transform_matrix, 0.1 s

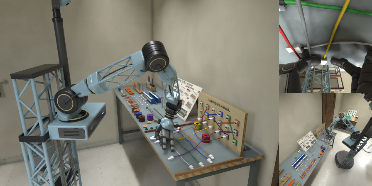R 521 217 7, -36 -22 -91, 44 -90 5, 26, tips 0 -25 157, 30 125 156, 0 25 160, -30 124 157. Base. Camera 555 -996 719, -12 95 -29, 99 11 -4
matrix: 0.823 0.441 -0.357 0.521 0.384 -0.896 -0.221 0.217 -0.418 0.045 -0.907 0.007; gripper: 0.026; thumb: 0.000 -0.025 0.157; index: 0.030 0.125 0.156; middle: 0.000 0.025 0.160; ring: -0.030 0.124 0.157
base: 0.000 0.000 0.000

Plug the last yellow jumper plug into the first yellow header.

matrix: 0.841 0.453 -0.295 0.512 0.399 -0.889 -0.225 0.215 -0.364 0.072 -0.928 0.004; gripper: 0.017; thumb: 0.000 -0.021 0.159; middle: 0.000 0.019 0.161
